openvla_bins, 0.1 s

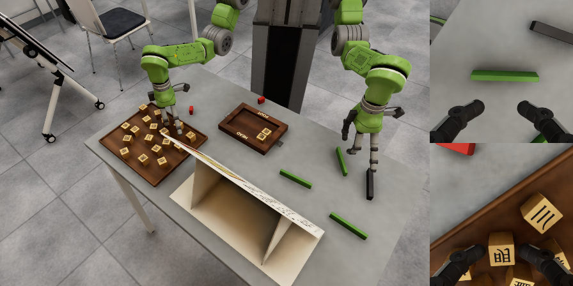R -165 -94 1061, 7 63 77, 27 73 -63, 126, tips 18 -102 129, 18 104 128, -18 25 146, -18 -25 147. L 417 1 856, 6 63 77, -2 77 -63, 126, tips 18 104 128, 18 -104 128, -18 -25 147, -18 25 147. Base. Camera 782, -6 -63 -77

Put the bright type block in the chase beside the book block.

128 128 128 128 128 128 255 128 128 128 128 128 128 128 128 128 128 128 128 128 128 128 128 128 128 255 128 128 128 128 128 128 128 128 128 128 128 128 128 128 128
